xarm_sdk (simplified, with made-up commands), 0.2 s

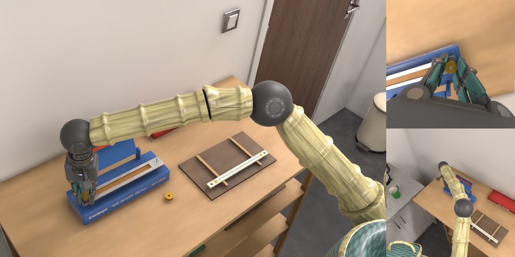R 831 185 101, 1 0 -100, 79 62 1, 23. Base. Camera 249 664 1054, 35 -64 -68, -83 -55 9
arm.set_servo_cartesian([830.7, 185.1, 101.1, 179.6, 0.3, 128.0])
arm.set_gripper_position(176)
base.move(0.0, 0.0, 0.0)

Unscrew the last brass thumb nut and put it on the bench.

arm.set_servo_cartesian([830.9, 185.0, 101.8, 179.6, 0.3, 156.4])
arm.set_gripper_position(121)
base.move(0.1, 0.0, 0.0)
